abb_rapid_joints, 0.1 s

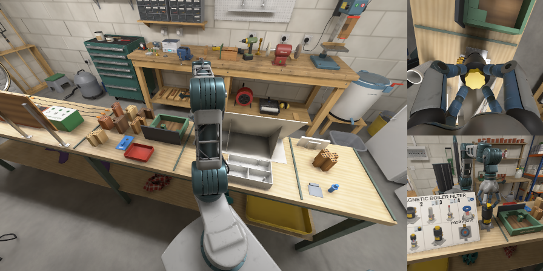R joints 16 13 18 89 0 74 53, 563 -245 182, -1 0 -100, 12 -99 0, 55, tips 0 -37 157, 37 0 157, 0 37 157, -36 0 157. Torso joints 588. Base. Camera 7 117 712, 59 -40 -71, -56 -83 0
MoveAbsJ [16.4,13.3,17.5,88.5,0.3,74.3,53.2], vmax, fine, tool0;
g_MoveTo 54.8;
Set_thumb [0.0,-36.9,157.1];
Set_index [37.0,0.0,157.1];
Set_middle [0.0,36.9,157.5];
Set_ring [-36.5,0.0,157.2];
Set_torso [587.6];
Set_base [0.0,0.0,0.0];

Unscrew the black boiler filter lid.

MoveAbsJ [12.9,18.4,17.8,88.2,0.1,73.9,77.8], vmax, fine, tool0;
g_MoveTo 55.0;
Set_thumb [0.0,-37.1,157.1];
Set_index [36.8,0.0,157.0];
Set_middle [0.0,37.0,157.4];
Set_ring [-36.8,0.0,157.1];
